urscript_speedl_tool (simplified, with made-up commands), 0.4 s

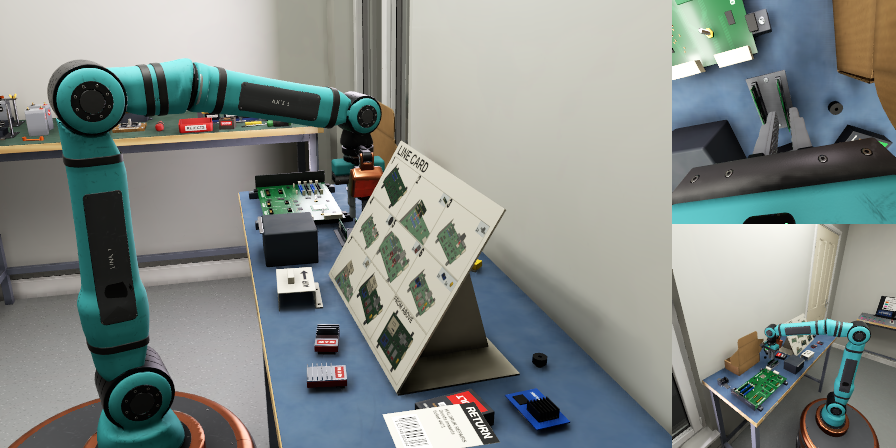R 39 500 1429, 0 100 0, 98 0 19, 17. Base. Camera 1422, -1 35 94, 100 2 0

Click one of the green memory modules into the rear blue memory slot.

speedl(in_tool([-0.001, 0.001, 0.057, 0.01, 0.00, 0.00]), a=5)
rq_move(216)
set_base([0.000, 0.000, 0.000])
